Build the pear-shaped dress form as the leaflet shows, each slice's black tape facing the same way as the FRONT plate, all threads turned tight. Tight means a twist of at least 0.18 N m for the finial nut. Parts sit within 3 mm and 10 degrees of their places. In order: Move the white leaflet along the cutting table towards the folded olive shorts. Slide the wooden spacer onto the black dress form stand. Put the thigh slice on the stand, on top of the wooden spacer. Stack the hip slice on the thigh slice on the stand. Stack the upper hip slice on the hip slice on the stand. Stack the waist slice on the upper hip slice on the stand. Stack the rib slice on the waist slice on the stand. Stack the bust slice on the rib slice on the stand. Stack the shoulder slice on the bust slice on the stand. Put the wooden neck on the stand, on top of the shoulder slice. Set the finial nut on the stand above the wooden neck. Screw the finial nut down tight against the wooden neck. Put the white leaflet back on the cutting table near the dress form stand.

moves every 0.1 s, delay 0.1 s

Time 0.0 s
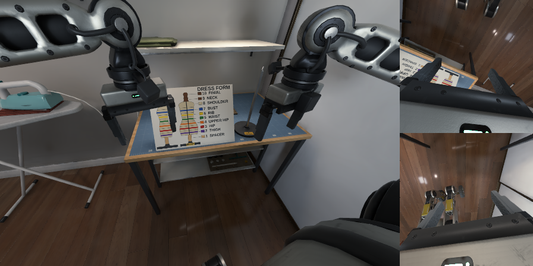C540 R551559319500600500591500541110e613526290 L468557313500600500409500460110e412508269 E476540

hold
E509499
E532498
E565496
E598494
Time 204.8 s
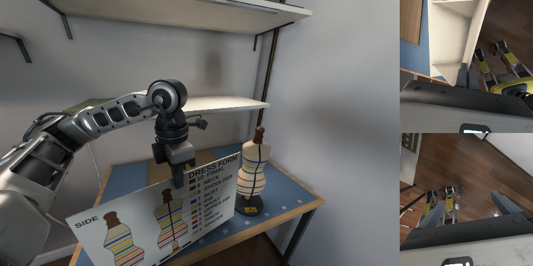C524 R603565241500600500588500452110e618533174 L486566313502600499546498411003e418535322 E528524

L502501497501509501500e503499502
L501500498501505500500
hold
L500499500
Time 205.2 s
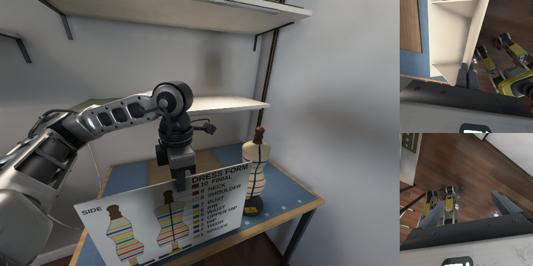C524 R603566241500600500588500452110e618533174 L488567312500600500532500405003e420534322 E528524

hold
L500500500
L500505500
L500510500
L500511500
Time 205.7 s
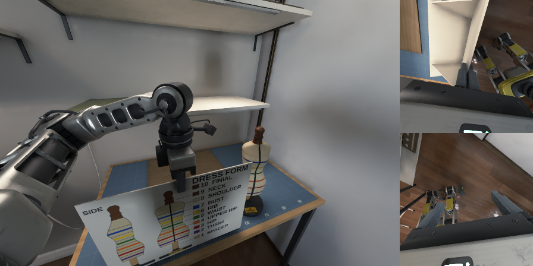C524 R603566241500600500588500452110e618533174 L488569312500600500532500405003e419535322 E528524

L500509500500500500525
L500505500
hold
hold
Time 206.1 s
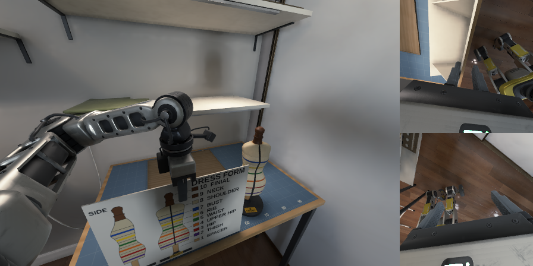C524 R603566241500600500588500452110e618533174 L488572312500600500532500405028e419536322 E528524

hold
hold
L497501508
L493502518500500500504
L490503526
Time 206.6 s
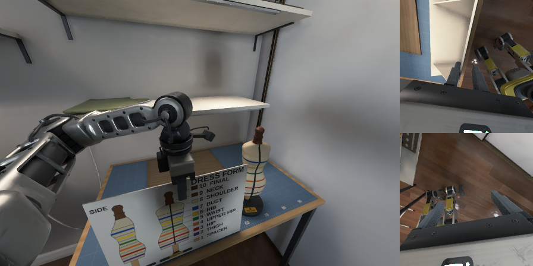C524 R603566241500600500588500452110e618533174 L487572314500600500532500405028e418536322 E528524

L489504531500500500504
L488506536
L486509539500500500505
L486512538
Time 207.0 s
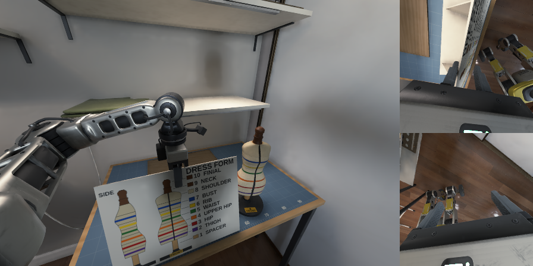C524 R603566241500600500588500452110e618533174 L482574328500600499532499405041e414538320 E528524

L488513534501500500504
L490512528
L493511522501500500504
L495509516
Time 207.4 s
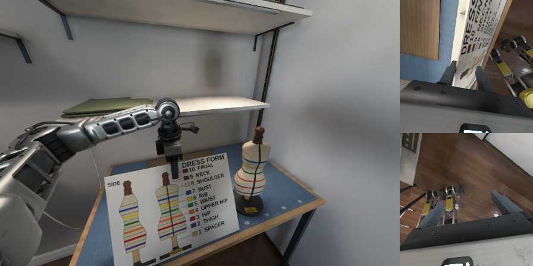C524 R603566241500600500588500452110e618533174 L477580342500600500532499405049e411540318 E528524

L496506511
L498503506
hold
hold
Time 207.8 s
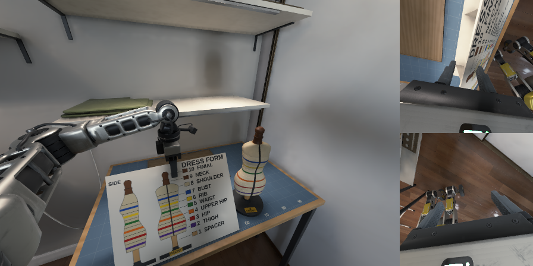C524 R603566241500600500588500452110e618533174 L476582346500600500532500405049e411541318 E528524

hold
hold
L500490500
Re500501500 L500480500e503491502
L501474500e505489503
